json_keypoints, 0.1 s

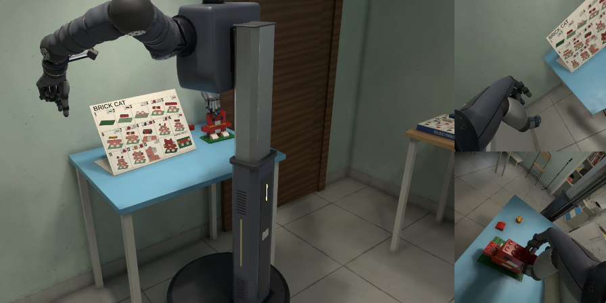R 354 -399 129, 0 0 -100, -91 40 0, 27, tips 15 23 124, 24 65 125, 6 66 125, -10 40 66, -21 39 59. L 291 449 374, 0 0 -100, -94 34 0, 31, tips 15 -15 124, 15 -78 125, 6 -43 74, -10 -40 66, -21 -40 59. Base. Camera -778 1125 722, 52 -76 -39, -82 -57 -1
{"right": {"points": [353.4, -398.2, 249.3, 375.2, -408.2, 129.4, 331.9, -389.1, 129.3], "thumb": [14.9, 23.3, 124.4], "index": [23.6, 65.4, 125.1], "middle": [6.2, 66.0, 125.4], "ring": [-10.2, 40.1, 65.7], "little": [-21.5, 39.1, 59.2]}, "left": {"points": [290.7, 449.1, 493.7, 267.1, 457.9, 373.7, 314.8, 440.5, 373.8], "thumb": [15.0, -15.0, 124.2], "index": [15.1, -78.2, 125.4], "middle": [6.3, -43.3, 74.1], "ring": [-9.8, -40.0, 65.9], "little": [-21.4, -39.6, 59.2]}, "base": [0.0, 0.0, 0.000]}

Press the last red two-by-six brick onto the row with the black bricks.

{"right": {"points": [353.5, -398.2, 247.3, 367.6, -404.8, 127.3, 339.7, -392.4, 127.2], "thumb": [18.9, 62.2, 108.5], "index": [21.6, 47.4, 119.0], "middle": [5.2, 50.5, 117.9], "ring": [-10.3, 40.2, 63.2], "little": [-20.9, 39.1, 56.6]}, "left": {"points": [290.7, 449.0, 493.3, 267.1, 457.8, 373.3, 314.9, 440.4, 373.4], "thumb": [15.0, -15.1, 124.2], "index": [15.2, -77.7, 125.4], "middle": [6.3, -43.3, 74.2], "ring": [-9.9, -39.9, 65.5], "little": [-21.2, -39.6, 59.3]}, "base": [-0.1, 0.0, 0.000]}
